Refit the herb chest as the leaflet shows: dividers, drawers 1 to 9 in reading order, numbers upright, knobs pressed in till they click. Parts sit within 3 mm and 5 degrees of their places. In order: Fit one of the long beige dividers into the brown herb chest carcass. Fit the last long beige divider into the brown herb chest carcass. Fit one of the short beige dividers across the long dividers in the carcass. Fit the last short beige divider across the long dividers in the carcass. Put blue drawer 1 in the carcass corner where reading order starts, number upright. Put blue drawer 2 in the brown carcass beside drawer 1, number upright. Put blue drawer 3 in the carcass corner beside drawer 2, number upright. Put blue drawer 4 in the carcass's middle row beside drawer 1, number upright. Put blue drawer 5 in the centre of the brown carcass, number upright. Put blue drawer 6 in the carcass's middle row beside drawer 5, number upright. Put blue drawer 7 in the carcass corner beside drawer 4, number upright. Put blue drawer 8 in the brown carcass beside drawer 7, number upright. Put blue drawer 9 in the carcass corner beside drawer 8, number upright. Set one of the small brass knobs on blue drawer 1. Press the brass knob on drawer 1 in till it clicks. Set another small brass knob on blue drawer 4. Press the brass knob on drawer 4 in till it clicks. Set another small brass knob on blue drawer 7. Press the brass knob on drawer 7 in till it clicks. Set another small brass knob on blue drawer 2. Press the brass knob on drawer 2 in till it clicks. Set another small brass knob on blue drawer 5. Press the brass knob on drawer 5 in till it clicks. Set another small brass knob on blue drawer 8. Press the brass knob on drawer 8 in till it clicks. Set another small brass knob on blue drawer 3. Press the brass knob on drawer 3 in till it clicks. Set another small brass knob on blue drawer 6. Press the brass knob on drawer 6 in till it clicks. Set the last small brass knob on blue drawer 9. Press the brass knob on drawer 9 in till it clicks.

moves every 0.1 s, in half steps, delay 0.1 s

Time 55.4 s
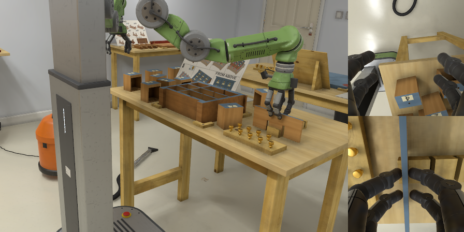C518 R592584531500600500580501560006t518488647i518510647m482512646r482488646e516528531 L427560710500600500587500549088t518552646i518448647m482448647r482552647e426518635

Ri500500499m500498500r500499500
Rt500511495i500484492m500487494r500513494
Rt500521490i500470484m500474485r500527485
Rt500527484i500462475m500465476r500536476
R500496500t500526485m500466477r500535477
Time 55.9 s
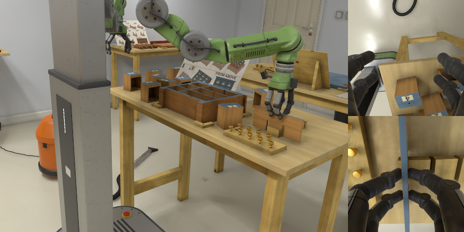C518 R592584531499600500580501560002t518490646i518508646m482509646r482491646e516528531 L427560710500600500587500549088t518552646i518448647m482448647r482552647e426518635

R498486499i500464476m500467478r500534478
R498474499
R498460499
R498450499
R498436499
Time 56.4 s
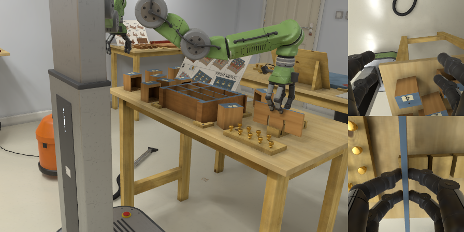C518 R592579531500600500580500560001t518491646i518508646m482508645r482491645e516527531 L427560710500600500587500549088t518552646i518448647m482448647r482552647e426518635

R499428502500498500500
R492426519500492500500
R484432542502484501500
R472456571501470503500
R463482593501456503500
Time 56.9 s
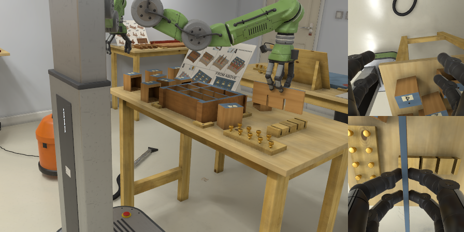C518 R591561535500600500576500565001t518491646i518508646m482509645r482491645e516519532 L427560710500600500587500549088t518552646i518448647m482448647r482552647e426518635

R458494604501448503500
R458496604502446501500
R456496603502444501500
R457496601502444501500e486486524 Le500502500
R457496601501444503500
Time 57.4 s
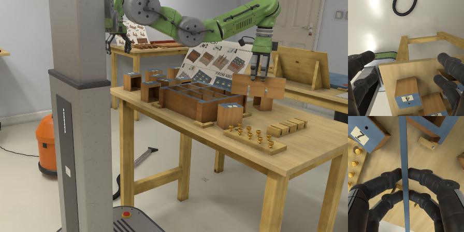C518 R579559564499600500534501594001t518491646i518508646m482509645r482491645e510518539 L427561710500600500587500549088t518552646i518448647m482448647r482552647e426518635

R456496603502442504500
R451494599503442502500
R445494593502442501500
R429496578502440501500
R414494558501440503500
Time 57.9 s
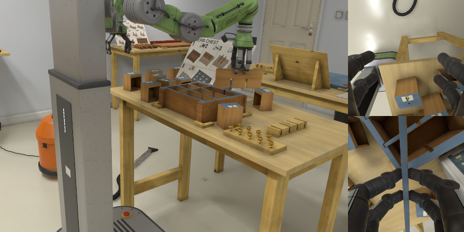C518 R566558591498600498481501598001t518491646i518508646m482509645r482491645e508515547 L427561710500600500587500549088t518552646i518448647m482448647r482552647e426518635

R401494519501446503500
R398496483501454503500
R409500456502466504500
R427506447501476503500e445512445
R458516462501488503500
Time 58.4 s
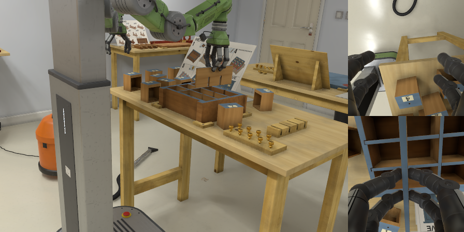C518 R542557591498600498442500582001t518491646i518508646m482509645r482491645e494514539 L427561710500600500587500549088t518552646i518448647m482448647r482552647e426518635

R485524483
R501518496499500502500
hold
hold
Ri500463475m500467479r500533479
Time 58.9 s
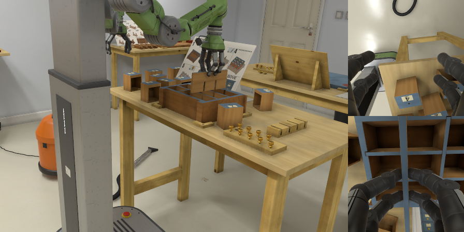C518 R538561588497600497439500579001t518491646i518508646m482509645r482491645e489517535 L427561710500600500587500549088t518552646i518448647m482448647r482552647e426518636

hold
hold
hold
R501500496
hold
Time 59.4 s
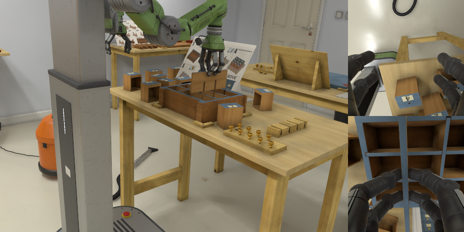C518 R538561588497600497439500579001t518491646i518508646m482508645r482491645e489517535 L427560710500600500587500549088t518552646i518448647m482448647r482552647e426518636

hold
hold
R498498499497502501500
R498498499496502502500
R500502500497502501500
R499510497
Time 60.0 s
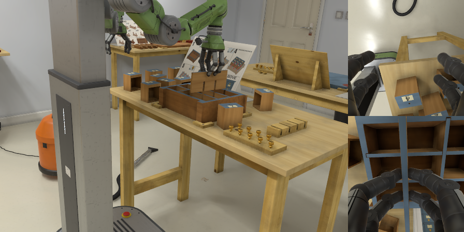C518 R538561587496600496440501580001t518491646i518508646m482508645r482491645e490517535 L427560710500600500587500549088t518552646i518448647m482448647r482552647e426518636

R499512497
R499510497
R499510497
R499508497
R502504501
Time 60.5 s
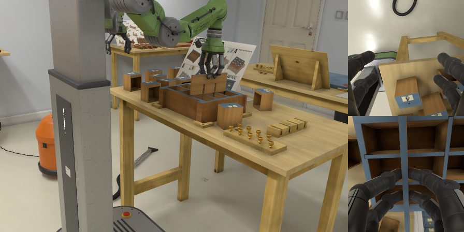C518 R538564588496600495440502580001t518491646i518508646m482508645r482491645e490519535 L427561710500600500587500549088t518552646i518448647m482448647r482552647e426518636

R503502502t500526484m500468480
R501502498501500498500
R498502496503500495500
R496504495505500496500
R494504494504500498500
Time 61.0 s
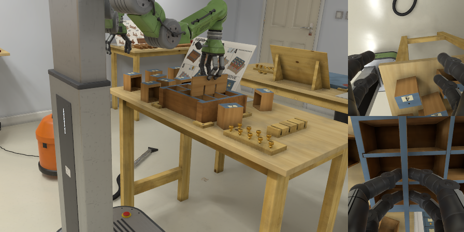C518 R539565588497600496440502580001t518491646i518508646m482509645r482491645e489520535 L427561710500600500587500549088t518552646i518448647m482448647r482552647e426518636

R496504495
R496504495501500498500
hold
hold
hold
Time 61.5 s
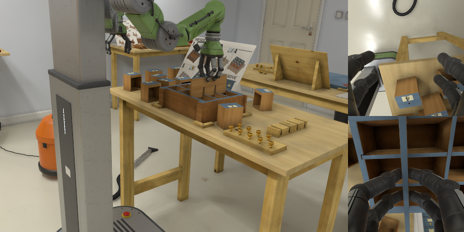C518 R538566587499600498440501580001t518491646i518508646m482509645r482491645e488521533 L427561710500600500587500549088t518552646i518448647m482448647r482552647e426518636

R499510497
R499524497
R499542497
R499556497
R498556499
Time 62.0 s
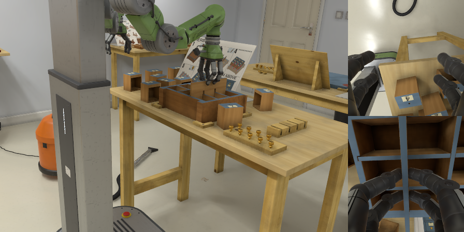C518 R538572587499600498440501580001t518491646i518508646m482509645r482491645e487524533 L427561710500600500587500549088t518552646i518448647m482448647r482552647e426518636

R498548499
R499534497
R498522496
R498510496
R498504499
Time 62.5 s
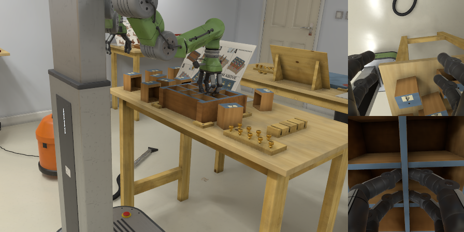C518 R538583587499600498440501580001t518491646i518508646m482509645r482491645e487529532 L427560710500600500587500549088t518552646i518448647m482448647r482552647e426518636

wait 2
Rt500520489i500470482m500475486r500526486
Rt500507497i500489495m500491496r500509496
Rt500499500i500501500m500501500r500499500
Rt500499500m500501500r500499500
Rt500499500i500501500m500501500r500499500
Rt500498500i500502500m500502500r500499500
Rt500495500i500506500m500505500r500496500
Rt500494500i500507500m500506500r500494500
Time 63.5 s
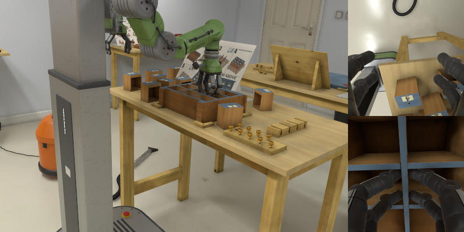C518 R538584587499600498440501580007t518487646i518511646m482511646r482488646e487529532 L427561710500600500587500549088t518552646i518448647m482448647r482552647e426518636

Rt500497500r500495500
Rt500499500
R499496497
R499486497m500501500
R499472497m500501500
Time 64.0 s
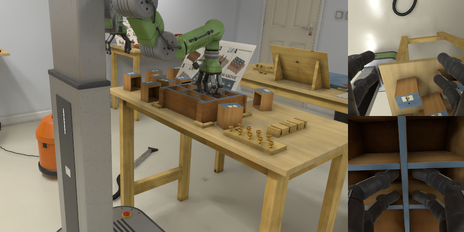C518 R538584587499600498440501580018t518483646i518517646m482517646r482483646e487529532 L427561710500600500587500549088t518552646i518448647m482448647r482552647e426518636

R499446497m500500501
R504428501500496500500t500496500i500504500m500504500r500497500
R534438518500482500500t500491500i500509500m500509500r500491500
R564464533500466500500t500486500i500514500m500514500r500486500
R586488545500456500500t500483500i500517500m500517500r500482500
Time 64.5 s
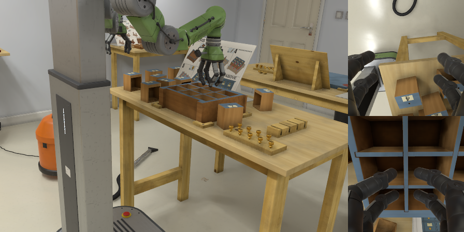C518 R539572588500600499438501579022t518481646i518519646m482519646r482481646e490524535 L427560710500600500587500549088t518552646i518448647m482448647r482552647e426518636

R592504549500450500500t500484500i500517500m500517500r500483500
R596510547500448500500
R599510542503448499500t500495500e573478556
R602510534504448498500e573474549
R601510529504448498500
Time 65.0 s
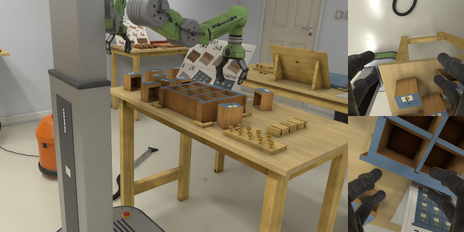C518 R562571601499600497411500546065t518459647i518540647m482540646r482460646e509519552 L427561710500600500587500549088t518552646i518448647m482448647r482552647e426518636

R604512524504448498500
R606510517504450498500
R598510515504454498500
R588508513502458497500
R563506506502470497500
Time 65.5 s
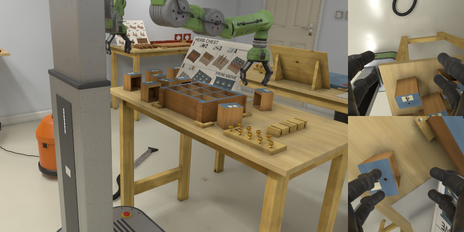C518 R592574608498600499400498497067t518458647i518542646m482542646r482459646e530510563 L427561710500600500587500549088t518552646i518448647m482448647r482552647e426518635

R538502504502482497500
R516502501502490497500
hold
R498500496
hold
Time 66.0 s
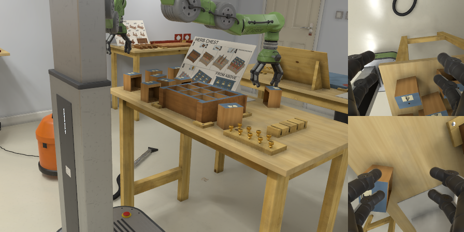C518 R602575610500600499402500480067t518458647i518542646m482542646r482459646e538505567 L427560710500600500587500549088t518552646i518448647m482448647r482552647e426518635

R499498497500502500500
R499494502500510500500
R496488507500518500500
R493486507501522498500
R494486506503520499500
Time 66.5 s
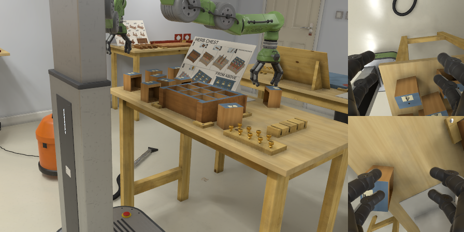C518 R602574610500600499401500487067t518458647i518542646m482542646r482459646e538505567 L427561710500600500587500549088t518552646i518448647m482448647r482552647e426518635

R494490501502512501500
R498494499
hold
hold
B504500500
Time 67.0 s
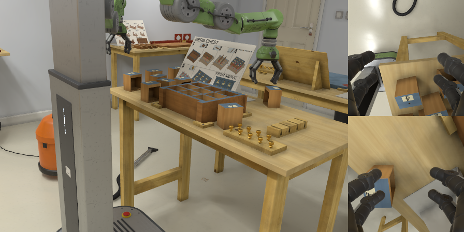C518 R601572611500600500400500496067t518458647i518542646m482542646r482459646e538505567 L427561710500600500587500549088t518552646i518448647m482448647r482552647e426518635

B513500500
B525500500
B535500500
B538500500
B534500500
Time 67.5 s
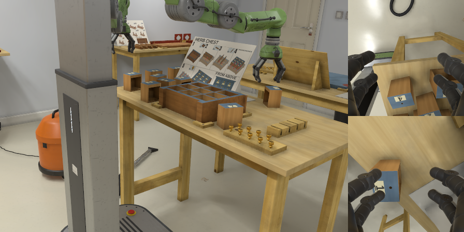C518 R606571615500600501400500496067t518458647i518542646m482542646r482459646e545505573 L431560713501600500587499549088t518552646i518448647m482448647r482552647e434518641

B523500500
hold
hold
hold
hold
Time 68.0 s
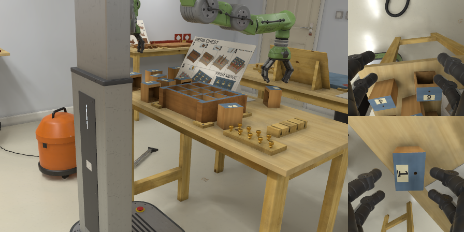C518 R617573624500600500400500496067t518458647i518542646m482542646r482459646e552506578 L443561722500600500587500549088t518552646i518448647m482448647r482552647e442518647

hold
hold
hold
hold
hold
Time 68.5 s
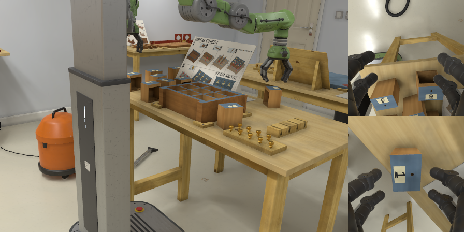C518 R617573624500600500400500496067t518458647i518542646m482542646r482459646e553505579 L443561722500600499587500549088t518552646i518448647m482448647r482552647e442518647

hold
R496498495
R500510500
R502524501
R502536501
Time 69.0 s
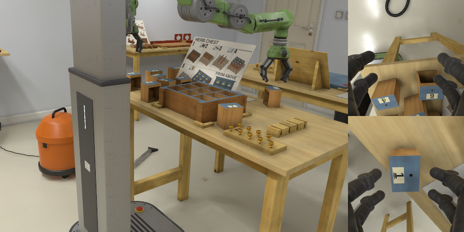C518 R616573623500600500400500496067t518458647i518542646m482542646r482459646e553505579 L442560721500600500587500549088t518552646i518448647m482448647r482552647e441518647

R498542499500502500500
R497536498
R496526495t500503500i500497500m500497500r500503500
R498512496t500505500i500495500m500495500r500505500
R498504499t500505500
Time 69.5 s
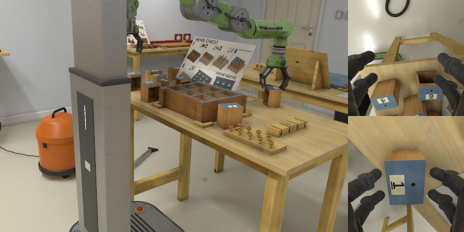C518 R616582623499600500400499497066t518459647i518541646m482541646r482459646e554508579 L442560722500600500587500549088t518552646i518448647m482448647r482552647e441518647

Rt500505500i500495500m500495500r500505500
Rt500505500i500495500m500495500r500505500
Rt500505500i500495500m500495500r500505500
Rt500501500i500495500m500495500r500505500
Rt500505499i500492499m500492499r500507499
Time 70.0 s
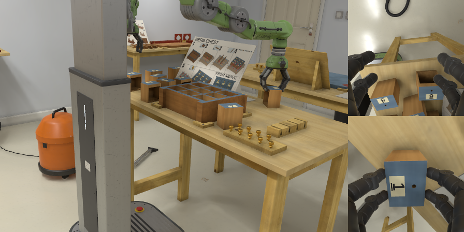C518 R616583624500600500400500497053t518465647i518535647m482535646r482466646e554508579 L442561722500600500587500549088t518552646i518448647m482448647r482552647e441518647

Rt500517496i500477494m500477494r500523494
Rt500527491i500464487m500464487r500537487
R499496497t500529490i500461485m500461485r500540485
R499484497i500461485
R499470497r500538485
R499444497t500527491
R498420496
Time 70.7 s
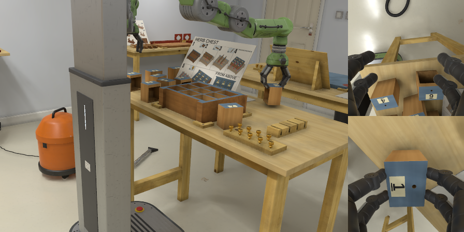C518 R616580624500600500400500497049t518468646i518533646m482533646r482468646e553508579 L442561722500600500587500549088t518552646i518448647m482448647r482552647e441518647

R499398497
R498392496
R491396489500510500500
R479412477499524502500
R462448460501550503500
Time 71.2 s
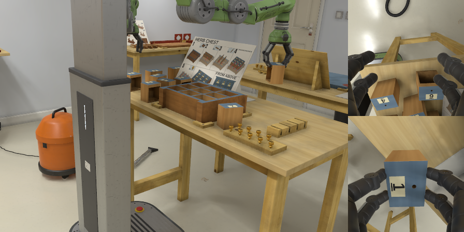C518 R615553622501600501400501502049t518468646i518533646m482533646r482468646e552500578 L442561722500600500587500549088t518552646i518448647m482448647r482552647e441518647

R443482448502574504500
R429500448501584506500
R423500456502586504500e442534461
R421502467502586504500e438532464
R417502476502588504500e436530467
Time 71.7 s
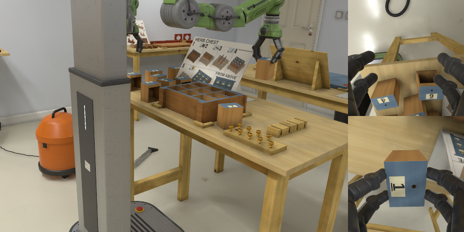C518 R599549611501600504424498565049t518468646i518533646m482533646r482468646e539507568 L442560721500600500587500549088t518552646i518448647m482448647r482552647e441518647

R411502486502588504500e433528467
R403502494503586502500e428520467
R398502502503586502500e427516466
R393502506502584501500
R390502511502580501500e439518469
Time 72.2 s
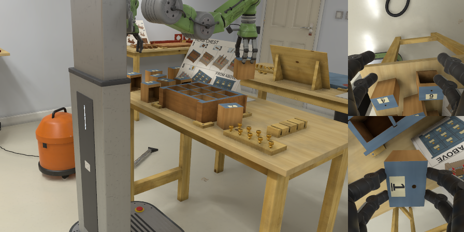C518 R574549609504600506493495600049t518468646i518533646m482533646r482468646e519514558 L442561722500600500587500549088t518552646i518448647m482448647r482552647e442518647

R390502518503576499500e445514471
R391502524503572499500e457508474
R390502528503568499500e467506481
R392500532501564498500e477500492
R397504535501558498500e486500503
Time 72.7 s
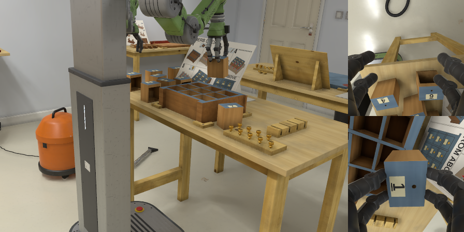C518 R546550615510599503556491583049t518468646i518533646m482533646r482468646e506517551 L442561722500600500587500549088t518552646i518448647m482448647r482552647e442519647

R417520531502546501500
R442538522502534501500
R469540511502518501500e496522502
R489532502e498516496 Le500498500
R498516496
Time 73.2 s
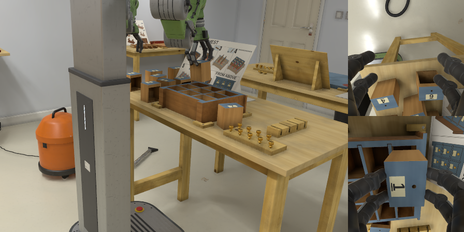C518 R530556622512599500579490561049t518468646i518533646m482533646r482468646e504521552 L442561722500600500587500549088t518552646i518448647m482448647r482552647e442519647

R501504496
hold
hold
hold
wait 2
R501498498
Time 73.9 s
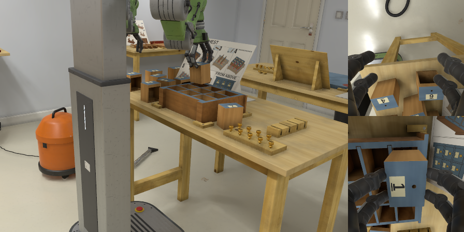C518 R530558622511599501579491561049t518468646i518533646m482533646r482468646e504523552 L442561722500600500587500549088t518552646i518448647m482448647r482552647e442518647

hold
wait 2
R498500496
R495502497498500499500
R495506497
R497510498
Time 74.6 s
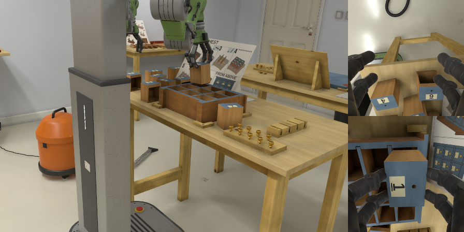C518 R530558622511599501579491561049t518468646i518533646m482533646r482468646e504523552 L442561722500600500587500549088t518552646i518448647m482448647r482552647e442518647

R499512497
R499510497
R497504498
R495502497
R502504497500500507500
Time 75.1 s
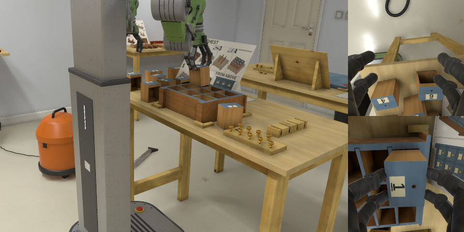C518 R529561622512599500579491561049t518468646i518533646m482533646r482468646e504524552 L442561722500600500587500549088t518552646i518448647m482448647r482552647e442518647

R509506497500500514500
R514510497501500517500
R512510496501500513500
R508506496500500507500
hold
